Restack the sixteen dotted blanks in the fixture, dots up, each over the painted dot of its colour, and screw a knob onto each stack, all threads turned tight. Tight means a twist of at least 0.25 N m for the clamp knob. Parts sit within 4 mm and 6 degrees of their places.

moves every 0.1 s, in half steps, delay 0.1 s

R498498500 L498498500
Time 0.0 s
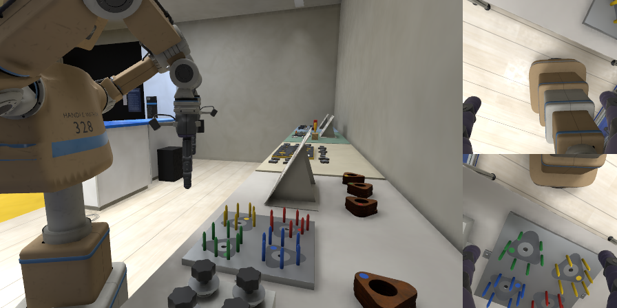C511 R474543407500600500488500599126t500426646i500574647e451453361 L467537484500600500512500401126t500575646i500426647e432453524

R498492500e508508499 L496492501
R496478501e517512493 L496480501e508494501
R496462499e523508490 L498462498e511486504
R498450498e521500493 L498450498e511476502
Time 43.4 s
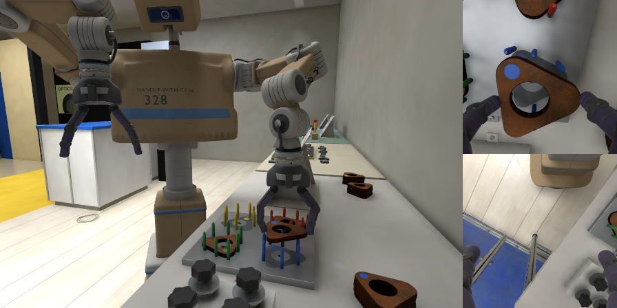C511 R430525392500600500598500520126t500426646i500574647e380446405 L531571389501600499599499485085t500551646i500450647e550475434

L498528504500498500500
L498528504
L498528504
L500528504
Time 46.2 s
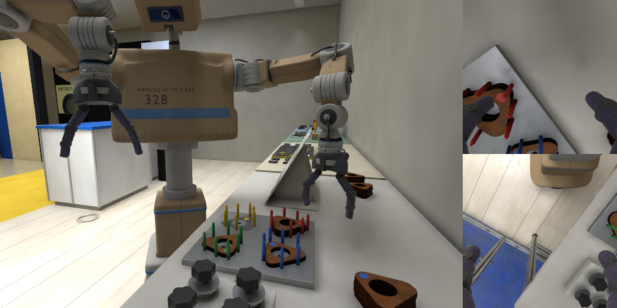C511 R430525392500600500598500520126t500426646i500574647e380447405 L568567419500600500559500419102t500559646i500441646e585469465

L574496580500542500500e541510587
L577498584500540500500e535516592
L575498584502538498500e527514586
L577500588502538498500e521510587
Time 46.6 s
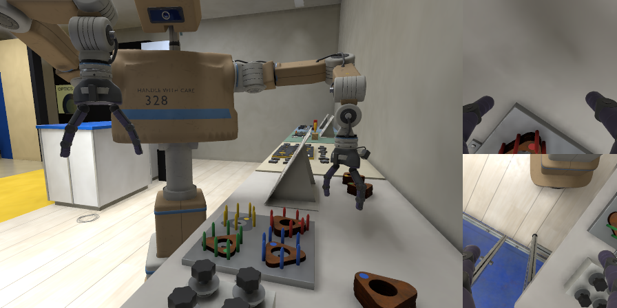C511 R430525392500600500598500520126t500426646i500574647e380447405 L585567436499600499533500406102t500559646i500441646e592472485

L575500590500536498500
L574502595500532500500
L570504597502528500500
L570504595500526498500
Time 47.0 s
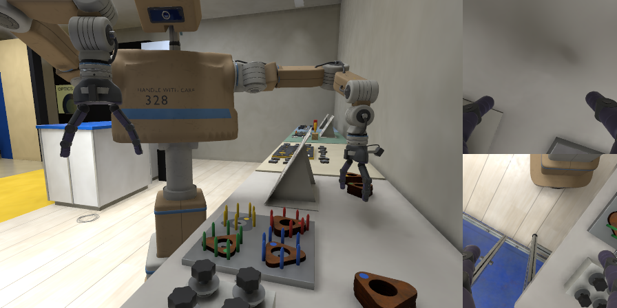C511 R430525392500600500598500520126t500426646i500574647e380447405 L601568455499600499509499400102t500559646i500441646e594476505

L570504597500524498500
L568506603502522498500
L566506605502520498500e488504553
L565506607500516498500
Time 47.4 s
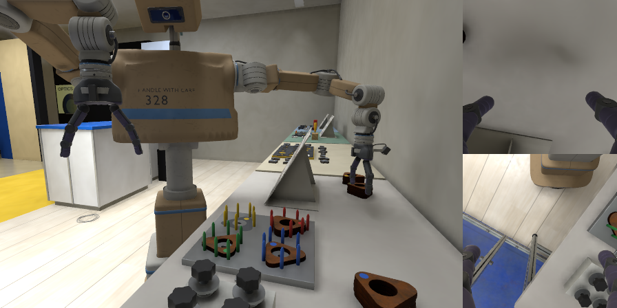C511 R430525392500600500598500520126t500426646i500574647e380447405 L616570476500600499492499400102t500559646i500441646e591479520

L563508607500512498500
L558508604502508498500
L552506596502506498500
L540504581
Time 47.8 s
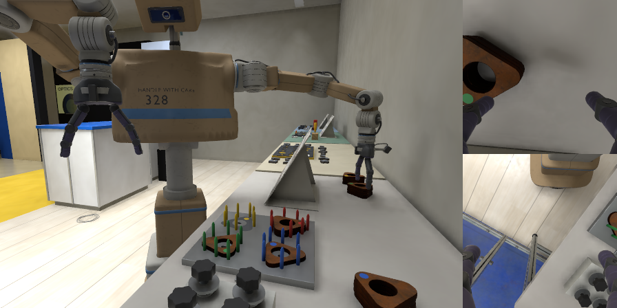C511 R430525392500600500598500520126t500426646i500574647e380447405 L630572498499600500484500401102t500559646i500441646e590479526

L529502558500502498500
L517500537
hold
hold
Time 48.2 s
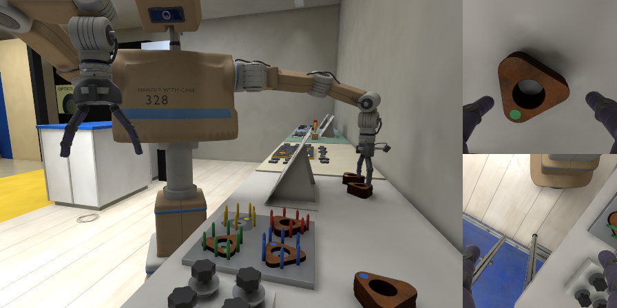C511 R430525392500600500598500520126t500426646i500574647e380447405 L636573508500600499483499402102t500559646i500441646e590478526

hold
hold
hold
L494496500
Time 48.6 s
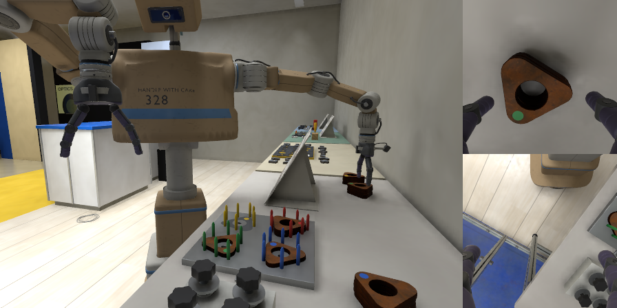C511 R430525392500600500598500520126t500426646i500574647e380447405 L635573508500600500483500402102t500559646i500441646e590478526

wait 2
L496496500
hold
L496500502
L494512504
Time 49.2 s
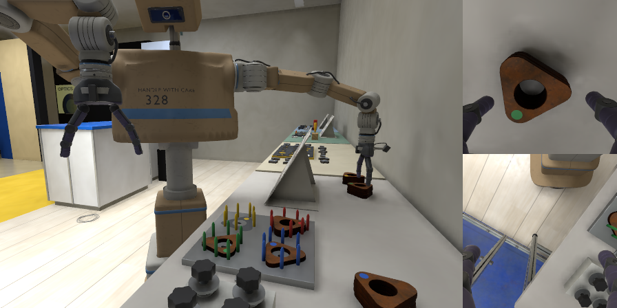C511 R430525392500600500598500520126t500426646i500574647e380447405 L635574508500600500483500402102t500559646i500441646e590479526

L492524507500502500500
L494530504e507496481
L496526504t500494500i500507501e508494479
L494516504t500488500i500513501e505496486
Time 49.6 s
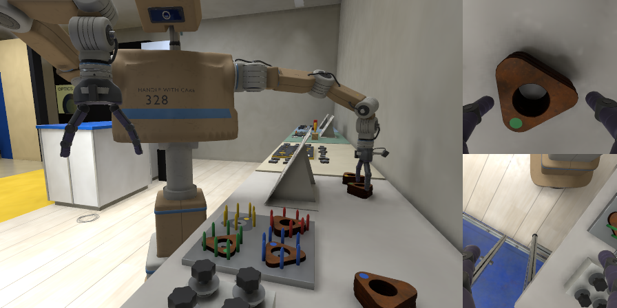C511 R430525392500600500598500520126t500426646i500574647e380447405 L634580509500600500482500402100t500558646i500442646e591478523

L496506500i500513501
Lt500495500i500499500
L498498502t500499501i500510501
Lt500492501i500522500
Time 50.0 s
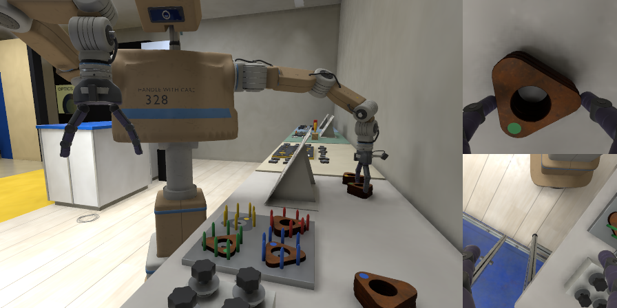C511 R430525392500600500598500520126t500426646i500574647e380446405 L634581509500600500482500402090t500552646i500446647e591478523

Lt500485500i500532498
L496494498t500484500i500528498
L493478487500496500500t500480499i500530497
L488462473500490500500
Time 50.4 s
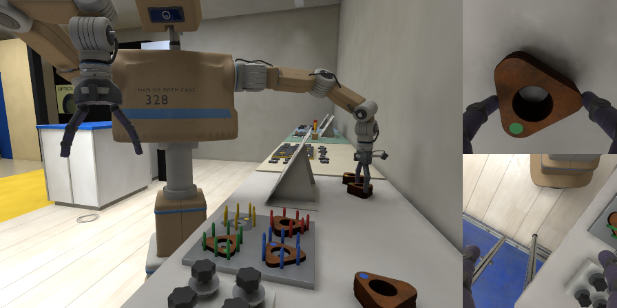C511 R431525392500600500598500520126t500426646i500574647e380446405 L634580508500600500483500401087t500553647i500450647e591478523

L476462446500478500500
L465468416500468500500
L458476401500460500500
L452482395500458500500
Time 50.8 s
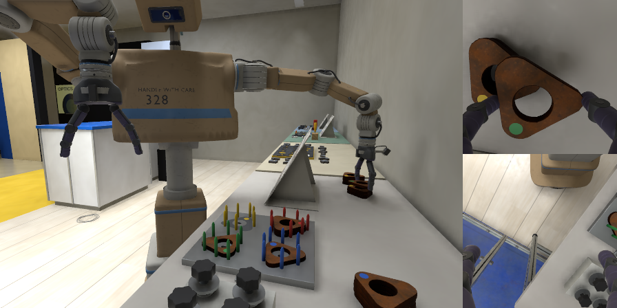C511 R430525392500600500598500520126t500426646i500574647e380446405 L628574493500600500504500400087t500553647i500449647e591477522

L448484394500456500500
L444482400500456500500
L440480400500454500500
L436482403500454500500
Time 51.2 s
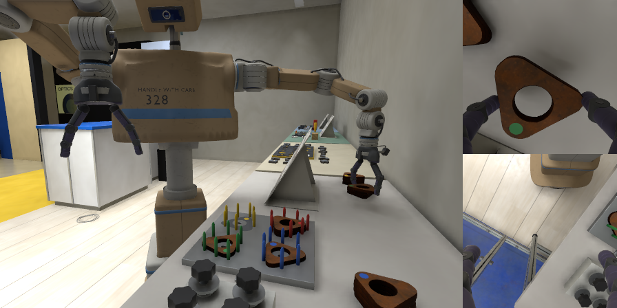C511 R430525392500600500598500520126t500426646i500574647e380446405 L617572471501600500536500407087t500553647i500450647e593477512

L435484407498454502500
L431484409498452502500
L427484415500452500500
L423484418500452500500e498494422
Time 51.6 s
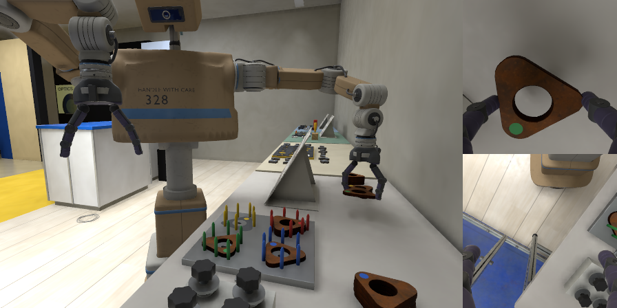C511 R430525392500600500598500520126t500426646i500574647e380446405 L603569451501600500565499424087t500553647i500450647e594477499

L420484420500454500500
L416484422500452500500
L412486431500452502500
L411486433498452502500
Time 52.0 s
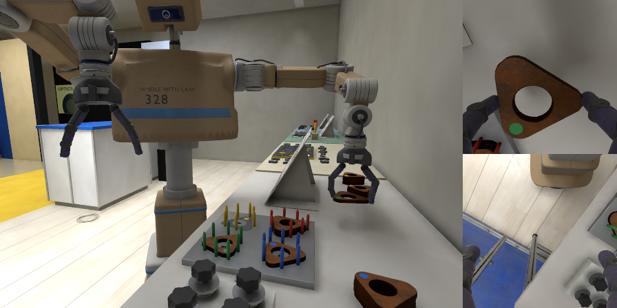C511 R430525392500600500598500520126t500426646i500574647e380446405 L586567434501600500587500451087t500553647i500450647e592477482

Re504500502 L405488435498450500500e471494416
L401490439500450500500e465488410
L401492445500452500500e459488413
L398494448500452502500e451492418
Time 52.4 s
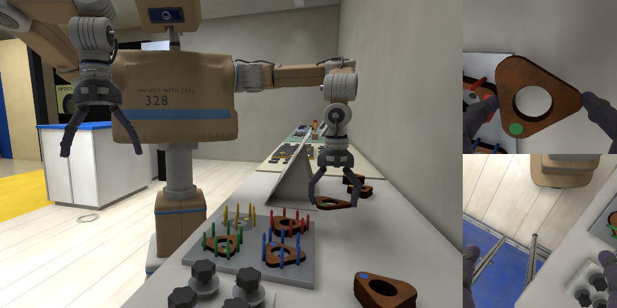C511 R430525392500600500598500520126t500426646i500574647e380446406 L566567421501600500599499485087t500553647i500450647e585475465

Re504502498 L396496454498452502500e446500422
Re506504498 L390498458500452500500e440500422
Re504500500 L391500464500454500500e432498425
Re504500500 L387500467498454502500e426494430
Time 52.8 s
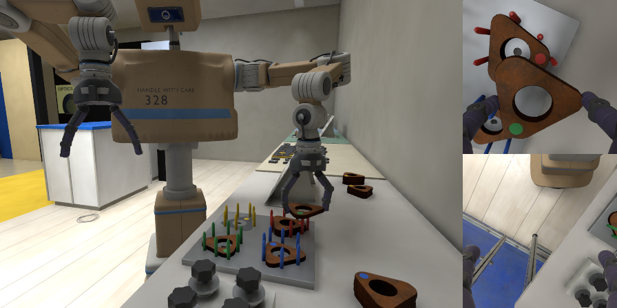C511 R430525392500600500598500520126t500426646i500574647e380446405 L543567411501600501598499519087t500553647i500449647e572474449

Re506502500 L390500472498454502500e423498436
Re504500500 L386498475500454500500e417506440
Re504500500 L384500479500456500500e411506445
Re506502500 L384500483498456502500e408502453
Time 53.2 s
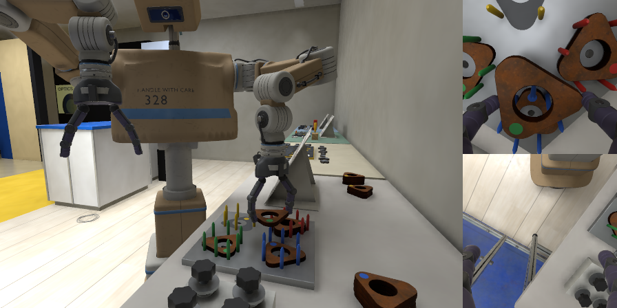C511 R430525392500600500598500520126t500426646i500574647e380446405 L520568406501600501587499550087t500553647i500449647e555475436

L391500488498460502500e415504462
Re502504498 L405498491500466500500e420506472
L425500496500472500500e430500479
L448498498498480500500e451496488
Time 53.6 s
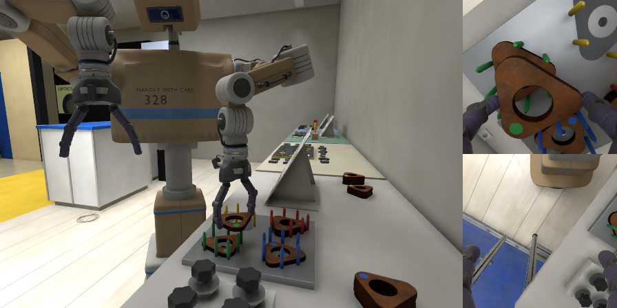C511 R430525392500600500598500520126t500426646i500574647e380446405 L499569403501600501571499570087t500553647i500449647e538475430

L474496500
hold
L502496504500500502500
hold
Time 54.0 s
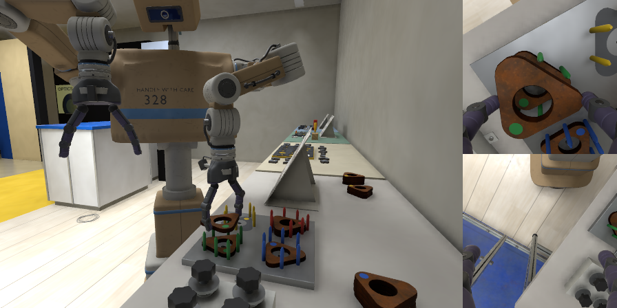C511 R430525392500600500598500520126t500426646i500574647e380446405 L496570403500600501568499573087t500553647i500449647e535475429

L502498502
L502510502
L504524502
L504532502498500500500
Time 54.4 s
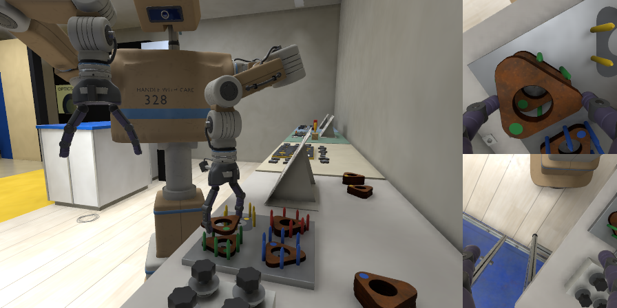C511 R430525392500600500598500520126t500426646i500574647e380446405 L496573403500600501568499573087t500553647i500449647e535477429

L502534502
L500534502
L500534504t500485499i500522498
L500520504t500495500i500508500
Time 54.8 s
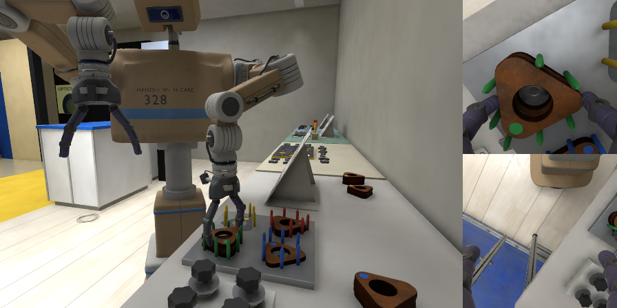C511 R430525392500600500598500520126t500426646i500574647e380446405 L496581403500600501568500573087t500553647i500449647e533483429

L500506502t500501500i500499500
Lt500503500i500497500
Lt500504500i500495500
Lt500506500i500492500
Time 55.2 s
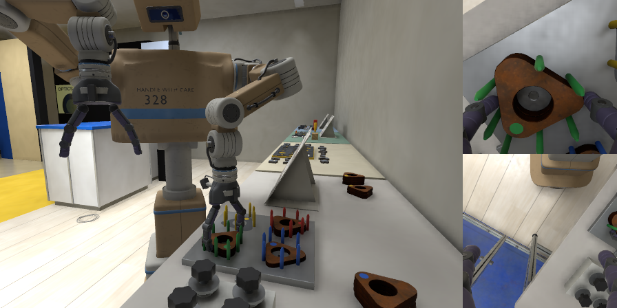C511 R430525392500600500598500520126t500426646i500574647e380446405 L496582403500600500568500573093t500556646i500447647e533484430

Lt500504500i500494500
Lt500502500i500497500
hold
L502498506t500499500
L504498506
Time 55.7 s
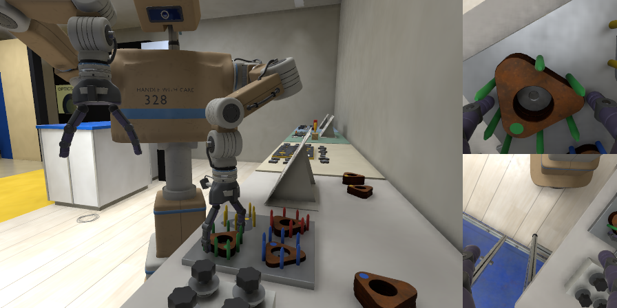C511 R430525392500600500598500520126t500426646i500574647e380446405 L496582403500600500568500573102t500560646i500441647e534484430

hold
hold
hold
L500472504
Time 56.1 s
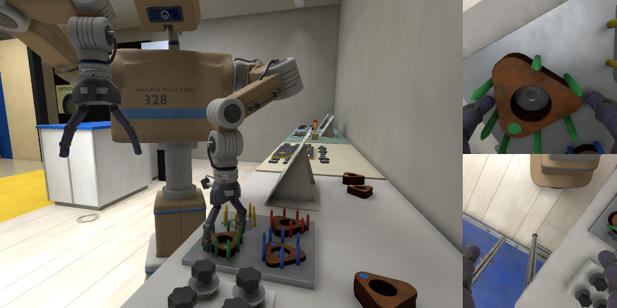C511 R430525392500600500598500520126t500426646i500574647e380446405 L497582403500600500568500573102t500559646i500441647e534484430

L502446504
L512432503
L530438504500498500500
L566456503500496500500e555464512
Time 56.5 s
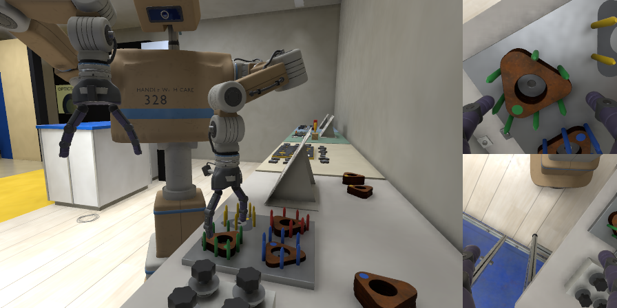C511 R430525392500600500598500520126t500426646i500574647e380446405 L500571403500600499568501574102t500559646i500441647e539476430

L601478504502492500500e574476524
L621490509502490500500e587488533
L625492514500490500500e588490543
L626492518500490500500
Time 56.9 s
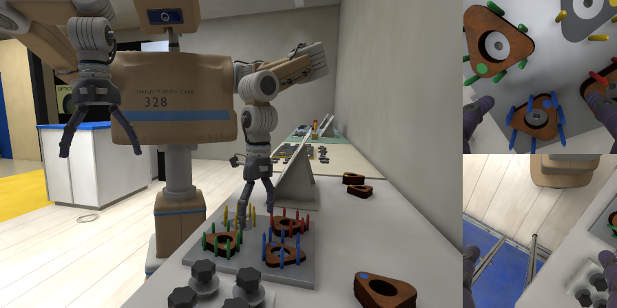C511 R430525391500600500598500520126t500426646i500574647e380446405 L523567404500600500563501578102t500559646i500441647e557472438

L624498524502490500500
L623494529500490500500
L619494535500490498500
L620496541500490498500e557494562
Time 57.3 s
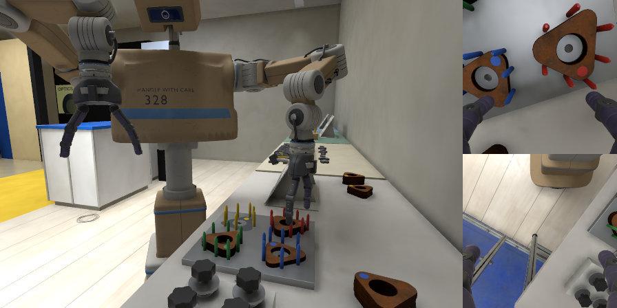C511 R430525392500600500598500520126t500426646i500574647e380446405 L550567410499600500557501582102t500559646i500441647e574471451

L616496545500488500500e549492562
L610496552500488500500
L609496558500488498500
L603500564500488498500
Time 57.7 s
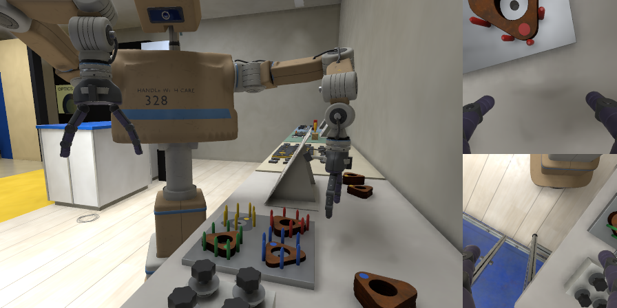C511 R431525392500600500598500520126t500426646i500574647e380446405 L574567420499600500550501587102t500559646i500441647e585470466

L604502572502488498500
L596504579502490498500
L593504585500488498500
L587504590500488500500
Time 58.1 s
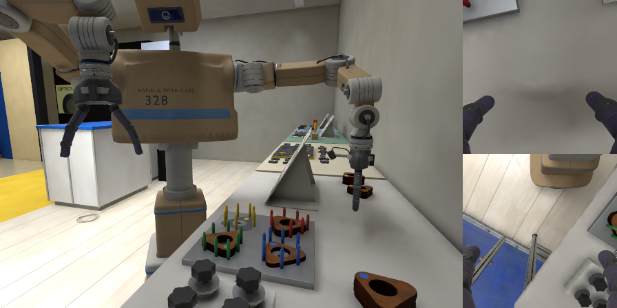C511 R431525392500600500598500520126t500426646i500574647e380446405 L595568436499600500542500591102t500559646i500441647e592472483

L584506594500488500500
L576506600500488498500
L570506605500488498500
L564508605502490498500
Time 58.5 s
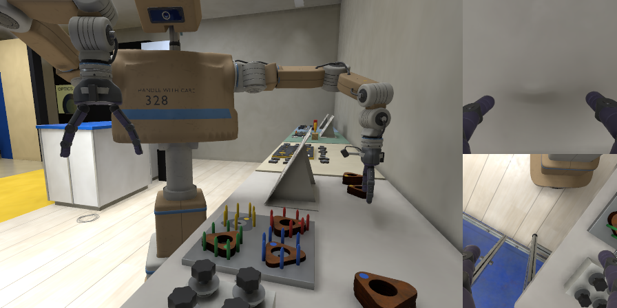C511 R430525392500600500598500520126t500426646i500574647e380446405 L613570456499600499534501594102t500559646i500441647e594476501

L559508608502490498500
L555508612500490498500
L551508614500490498500
L545508619502490498500
